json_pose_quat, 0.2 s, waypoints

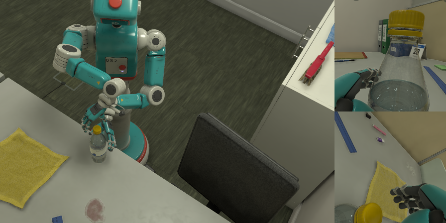R 429 -66 964, 2 0 -100, 51 -86 1, 63, tips 8 -8 81, 14 72 81, 2 70 83, -9 68 81, -19 66 69. L 438 -61 860, 67 -57 -47, -71 -68 -18, 63, tips 9 24 70, 14 -87 71, 3 -86 73, -8 -85 71, -21 -83 55. Camera 1154 13 2029, -59 13 -80, 7 99 11
{"right": {"position": [0.429, -0.066, 0.964], "rotation": [0.004, 0.965, 0.262, 0.009], "gripper": 0.063, "thumb": [0.008, -0.008, 0.081], "index": [0.014, 0.072, 0.081], "middle": [0.002, 0.070, 0.083], "ring": [-0.009, 0.068, 0.081], "little": [-0.019, 0.066, 0.069]}, "left": {"position": [0.438, -0.061, 0.860], "rotation": [0.125, 0.771, -0.378, 0.498], "gripper": 0.063, "thumb": [0.009, 0.024, 0.070], "index": [0.014, -0.087, 0.071], "middle": [0.003, -0.086, 0.073], "ring": [-0.008, -0.085, 0.071], "little": [-0.021, -0.083, 0.055]}}

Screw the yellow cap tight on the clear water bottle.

{"right": {"position": [0.423, -0.072, 0.983], "rotation": [0.010, 0.949, 0.312, 0.043], "thumb": [0.009, -0.008, 0.081], "index": [0.014, 0.070, 0.082], "ring": [-0.009, 0.069, 0.080], "little": [-0.018, 0.069, 0.067]}, "left": {"position": [0.426, -0.051, 0.861], "rotation": [0.125, 0.770, -0.378, 0.498], "thumb": [0.009, 0.026, 0.069], "index": [0.014, -0.088, 0.070], "middle": [0.003, -0.088, 0.071], "ring": [-0.008, -0.089, 0.068], "little": [-0.021, -0.083, 0.054]}}
